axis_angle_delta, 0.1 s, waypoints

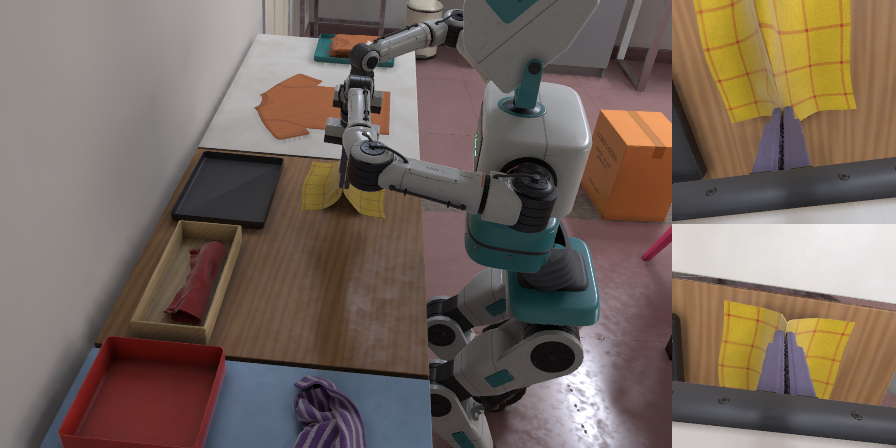R 467 -282 79, 7 1 -100, -99 -9 -7, 2. L 449 -83 80, 7 0 -100, -99 -8 -7, 2. Base. Camera 247 1343 964, 12 -81 -58, -98 -19 5

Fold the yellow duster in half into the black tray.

right position: 5.8 2.1 8.1; rotation: 0.07 -1.00 -0.01 13.7; gripper: 0.0
left position: 5.9 2.2 8.1; rotation: 0.07 -0.98 -0.21 14.0; gripper: 0.0
base: 0.0 0.0 0.0
